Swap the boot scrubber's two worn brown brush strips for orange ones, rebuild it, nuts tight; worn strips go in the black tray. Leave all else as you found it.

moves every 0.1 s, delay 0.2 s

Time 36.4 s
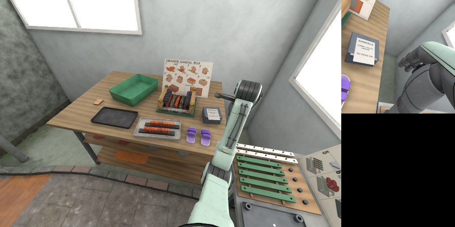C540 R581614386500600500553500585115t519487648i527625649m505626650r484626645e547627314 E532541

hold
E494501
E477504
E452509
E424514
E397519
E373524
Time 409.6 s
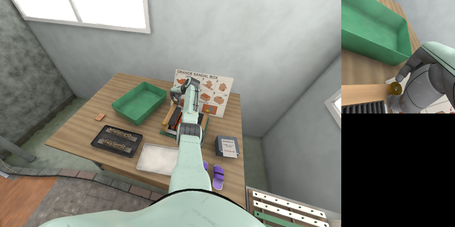C547 R511668442498600504443496582017t519532649i520583650m508552589r487549580e522613333 E528548

Rt500499500i500496500
Rt500504499
Rt502518495i503484495m500500497r500500497
Rt503531489i505473490m500499496r500500496
R500500500500502500500t504535487i506468487
R500499500500507500500t503534487i505468487m500500496r500500496
R499499500500513500500m500500496
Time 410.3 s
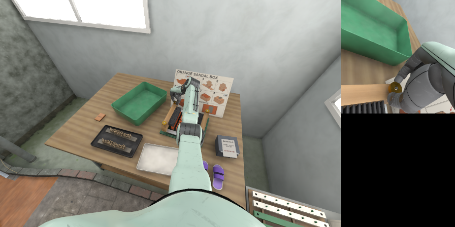C547 R511668442498600503444496583010t520536648i523578650m508552586r487549576e521614332 E528548

R500499501501516500500t505534486m500500496r500500497
R500499501501517500500t508533486m500500496r500501497
R500499502500515500500t511533486m500500496r500501497
R499498502500512500500t513532487i489477488m500500496r500501497
Rt515532487i489476488m500501497r500501497
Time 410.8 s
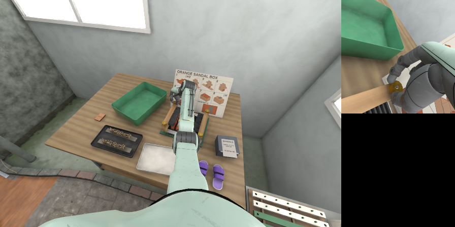C547 R511668442499600504467496594001t514540647i537568648m508552580r487549572e518621328 E528548

Rt517532487i491475487m500501498r500501497
Rt518532486i496475488m500502498
Ri499475489r500501498
R508499503501501499500t505520493i501484494r500501500
R511498499t489482507i503500500m500499501r500500501
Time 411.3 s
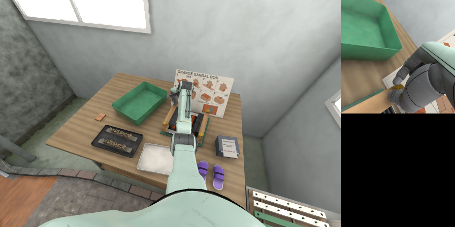C547 R509668442498600504474496596000t529550644i522569648m508554576r487551568e517623326 E528548

Rt488477508i502505501
Rt488478507i502506501
Rt489480506
Rt489482505i501503501
Rt486476506i500505501
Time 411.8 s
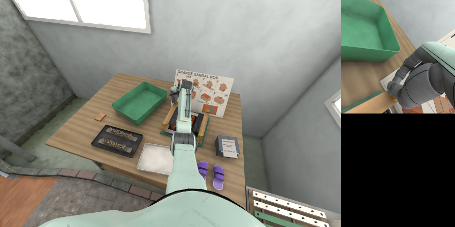C547 R510667443499600505475495597000t532553643i526571648m508553577r487551569e517622327 E528548

R507504497t483467505i498510501m500499505r500498504
Rt480462505i496511501m500499508r500498507
Rt479468502i496508501m500500510r500498508
Rt496494501i496503501m500500508r500499507
R498500500t504508500
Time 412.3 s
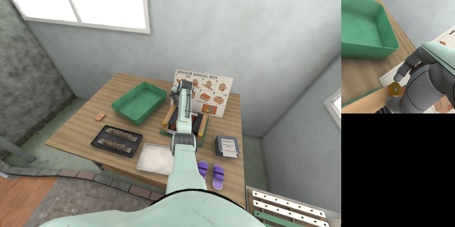C547 R511668442499600504475496597028t516521648i523583650m508552583r487549574e516623327 E528548

Rt508513501i498500500
R499499500t506509500r500500501
R501496500m499501501
R502487500
R507481497t501502500
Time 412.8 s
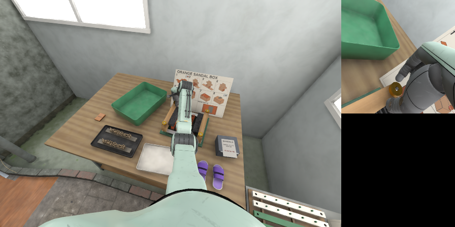C547 R510667442499600504475496597023t519526649i520585650m508552589r487548579e516623327 E528548

R522482491499500500500t500501500
R536488486499499500500
R546495483499499500500
R550499481499499500500
R551500481498499500500
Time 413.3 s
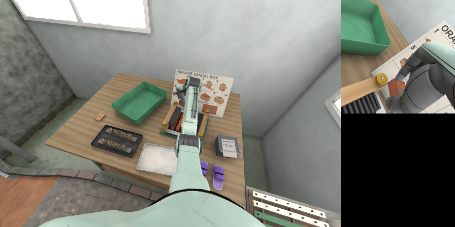C547 R525660437500600504474496596022t520527649i520585650m508553589r487548579e523624324 E528548

R550501481498499500500
R551500481499499500500
R550500481499499500500
R548500482499499499500
R540500484
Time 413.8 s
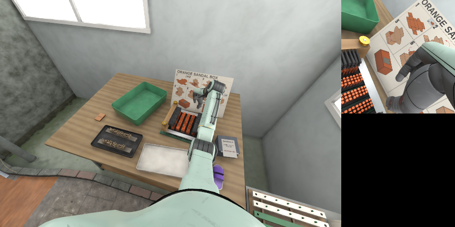C547 R553660426500600502472498596022t519528649i520585650m508553589r487548579e537625320 E528548

R528501489499500500500
R516501494
R507500497
hold
R500500500
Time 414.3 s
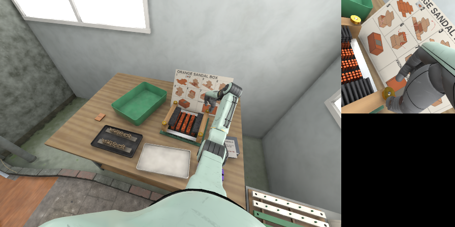C547 R567660421500600501472499596022t519528649i520585650m508553589r487548579e544624318 E528548

hold
R500503500
R499511500499500500500
R499517500
R500517500502500500500
R500513499503500501500
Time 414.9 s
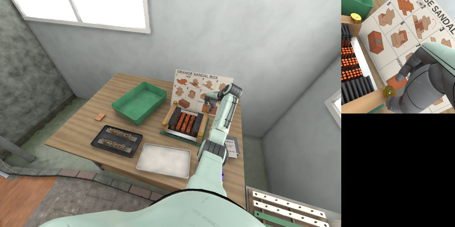C547 R567663421500600500471500596022t519528649i520585650m508553589r487548579e544625318 E528548

R500506499
hold
R500500500
hold
Rt500503500i500496500
Rt500505500i500494500
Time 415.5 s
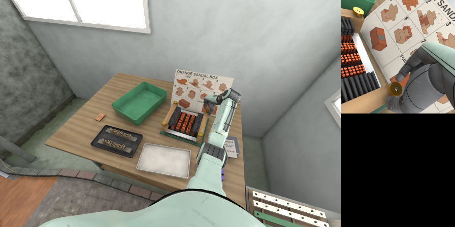C547 R567668421499600503471497596022t519528649i520585650m508553589r487548579e544627316 E528548

Rt500505500
Rt500500499i500494500
R500500500t501499500i501494500
Rt501502499i501497499
Rt501513498i502489497m500500498r500501499
Rt502525493i503477492m500500496r500500497
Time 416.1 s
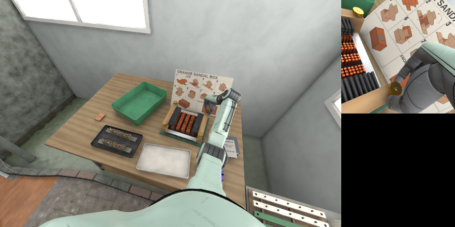C547 R567668421499600503471497596017t519530649i520578651m508553589r487548579e544627316 E528548

Rt504534488i506467486r500500496
Rt503532488i506467486m500500496
R500500499500502500500i506466485m500500496r500500497
R500499499500507500500i506467486r500500497
R499499499500512500500m500500496r500500497
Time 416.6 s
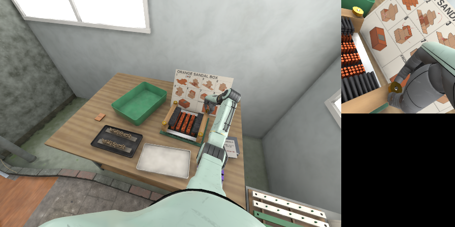C547 R567668421499600503472497596010t520536648i521576650m508553585r487548575e544627316 E528548

R498500499500517499500i504466485m500500496r500501497
R499500500500516499500r500501497
R500499500500509500500t507531489m501500497r500501497
Rt509531488i506467486m501500497r500501497
hold
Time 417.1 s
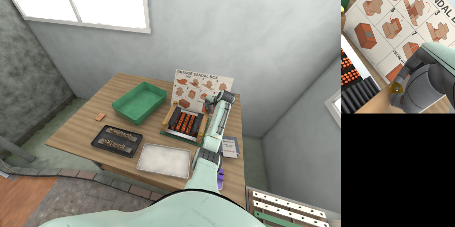C547 R567668421500600503496497600009t515536647i521576650m508553579r487549571e540632313 E528548

Rt510532488i506468486m500501498r500501498
R501499499500504499500
R501499499500513499500t511532488r500502499
R501499499501516500500
R501499499501510500500
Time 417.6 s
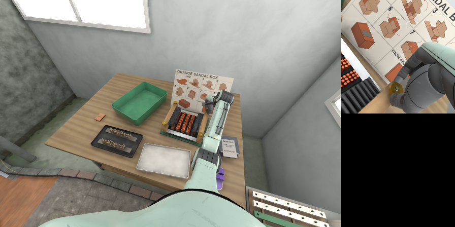C547 R567668420500600503505497600009t514536647i522576650m509554576r487551567e537633312 E528548

hold
Rt513532488
hold
R501499499500504500500t514532488i504468487
R501499499500513500500
R501499500500517500500
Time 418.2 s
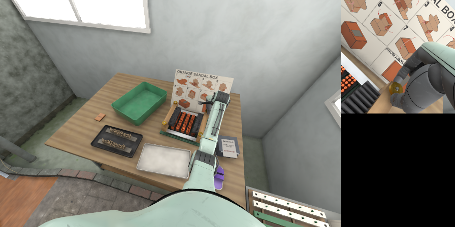C547 R567668421501600503514497599009t514537647i522576650m509554576r487552567e536634311 E528548

R500499500500511499500t516532488i502468486
hold
hold
Rt517533487i504470487
R501500498499504500500
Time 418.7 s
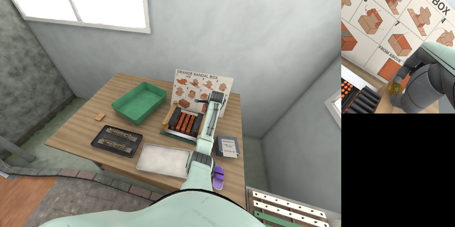C547 R567668421501600503531496595009t514536647i522575650m509554576r487552567e533636311 E528548

R501500499499513500500
R500500499500517500500
R500500499500511500500t517533487
hold
hold
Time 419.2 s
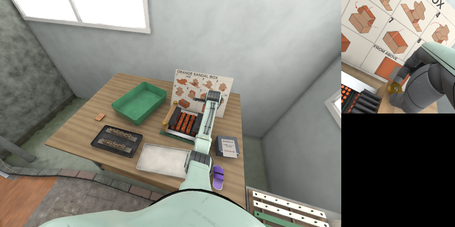C547 R567668421502600503544497590010t516536648i523575650m509554576r487552567e531636311 E528548

R500500499500511500500
R500500499500519500500
R499500499500514499500t517534486
hold
hold
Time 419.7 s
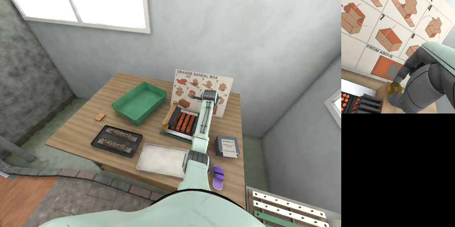C547 R567668421502600503560497580010t516536648i523575650m509554576r487552567e528635313 E528548

R500500499500511500500
R500500499500519500500t519534486
R499500500500514500500
hold
hold
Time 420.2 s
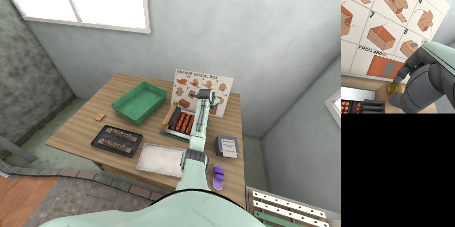C547 R567668421503600503571496571010t516536648i523575650m508554576r487552567e527634314 E528548

R499500500499512500500
R499500500499520500500
R499500500500514500500
R499500500500506500500
hold
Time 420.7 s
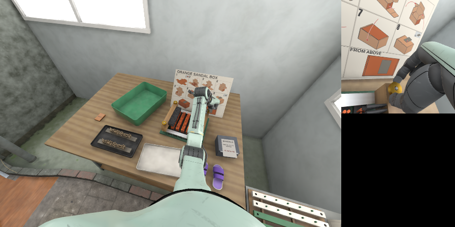C547 R567668421503600501583497556010t515536648i523575650m508554576r487552567e525632317 E528548

hold
R500500500500512500500
R500500500500520500500
R499500500500515499500
R501500498499507499500t513532487
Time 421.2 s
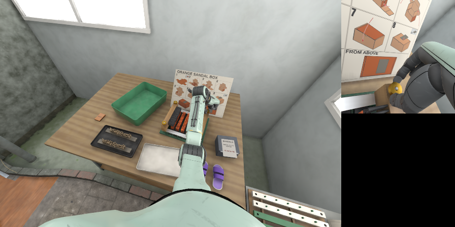C547 R567668421503600501589497546010t515535648i523575650m508554576r487552567e524629320 E528548

Rt490514494i505470486
Rt488503501i504473488
hold
R497498497t490504499i505473488
R501500500t490506497i505471486
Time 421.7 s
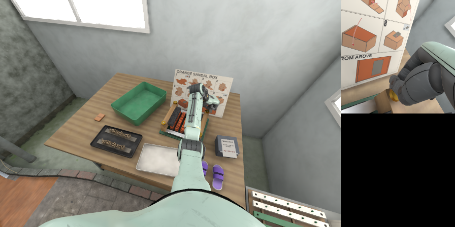C547 R567668421504600501593496537000t534564638i523567648m509554576r487552567e523627321 E528548

R503501502t490507497i505471486
R501500501t490507498i505474488m500500499
Rt486480508i498509503m499498514r500496513
R500500500t486483508i498510503
R501497500t487484507i498509503
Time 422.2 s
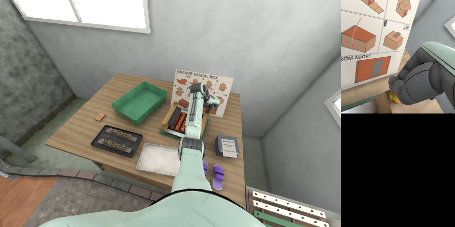C547 R569668422504600501593496537000t534562640i522564648m509554576r487552567e524626323 E528548

R502490500m500501504r500500503
R501485499t491491503
R502483499
R502487500t495498501
hold
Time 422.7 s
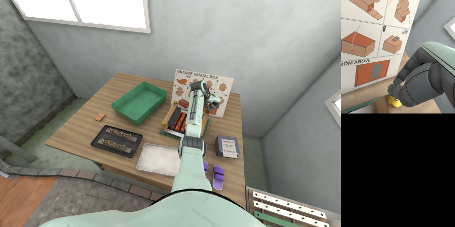C547 R569665423504600501593496537000t525549647i521574652m508552590r487548580e524624324 E528548

hold
Rt500501500i500499499
Rt500502500
hold
hold
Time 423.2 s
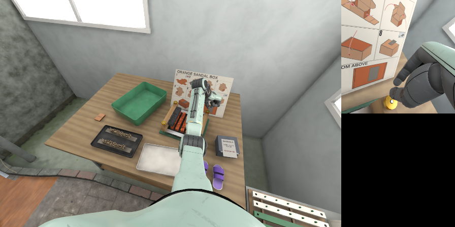C547 R570662423504600501593496537000t520547648i521573651m508552590r487548580e525623325 E528548

R499490498t500492501
R498480494t499488501i499504500
R494472485t500486501i499507500
R490469475t500487500i499510500
R489467472t500488500i498511500
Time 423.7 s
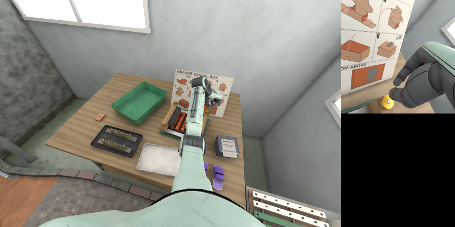C547 R569657422504600501593496537001t520543649i521573651m508552590r487548580e525624324 E528548

R490469473t500488500i499512500
R492477479t500491500i499510500
R494485486t500494500
R497493493
hold
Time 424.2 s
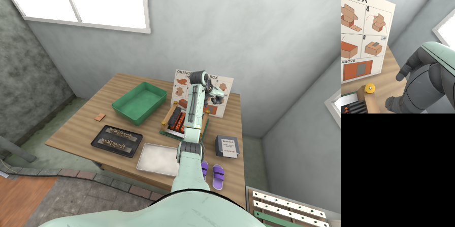C547 R564640408504600502593496537029t520523649i519590651m508552590r487548580e522630320 E528548

hold
hold
hold
hold
hold
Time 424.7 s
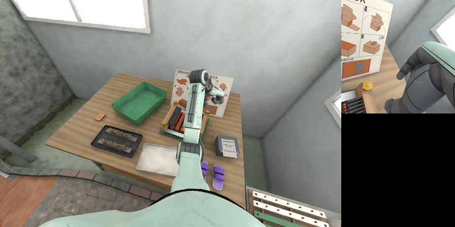C547 R563639407504600501593496537031t519522649i519591651m508552590r487548580e522629320 E528548

hold
hold
hold
hold
hold
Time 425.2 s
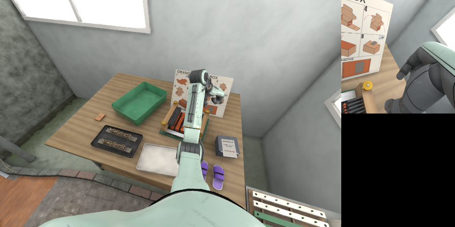C547 R563639407504600501593496537031t519522649i519591651m508552590r487548580e522629320 E528548

hold
hold
hold
hold
hold
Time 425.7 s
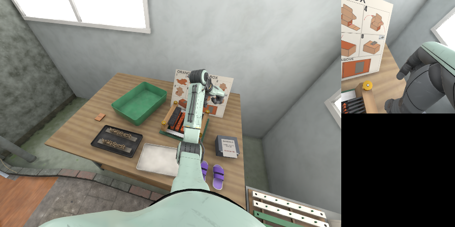C547 R563639407504600501593496537031t519522649i519591651m508552590r487548580e522629320 E528548

done
